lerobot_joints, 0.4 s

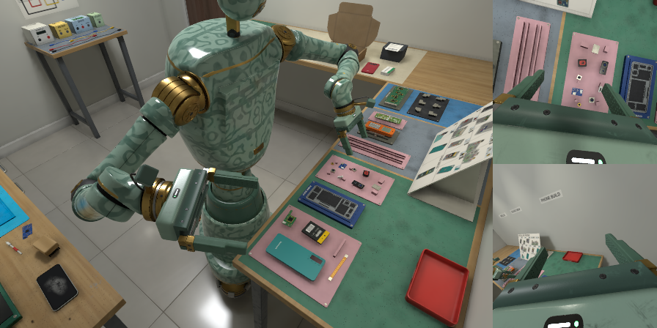R joints -13 59 54 119 -86 57 -38, 447 -435 402, 87 48 -7, 48 -88 -6, 110. L joints 66 58 -77 137 72 -103 -73, 428 213 108, 50 -1 -87, -4 -100 -2, 110. Torso joints 325. Base. Camera 629 -642 752, -48 57 -67, 79 61 -4
{"right_j1.pos": -13.2, "right_j2.pos": 59.3, "right_j3.pos": 54.3, "right_j4.pos": 118.8, "right_j5.pos": -85.5, "right_j6.pos": 56.6, "right_j7.pos": -38.1, "right_grip.pos": 100, "left_j1.pos": 66.4, "left_j2.pos": 57.6, "left_j3.pos": -77.3, "left_j4.pos": 137.2, "left_j5.pos": 71.8, "left_j6.pos": -103.2, "left_j7.pos": -72.6, "left_grip.pos": 100, "t1.pos": 324.8, "forward.pos": 0.0, "left.pos": 0.0, "turn_left.pos": 0.0}

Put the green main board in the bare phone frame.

{"right_j1.pos": -9.9, "right_j2.pos": 59.0, "right_j3.pos": 49.3, "right_j4.pos": 119.5, "right_j5.pos": -79.5, "right_j6.pos": 50.1, "right_j7.pos": -39.0, "right_grip.pos": 100, "left_j1.pos": 66.5, "left_j2.pos": 57.6, "left_j3.pos": -77.2, "left_j4.pos": 137.3, "left_j5.pos": 71.9, "left_j6.pos": -103.3, "left_j7.pos": -72.5, "left_grip.pos": 100, "t1.pos": 324.3, "forward.pos": 0.2, "left.pos": 0.1, "turn_left.pos": 0.0}
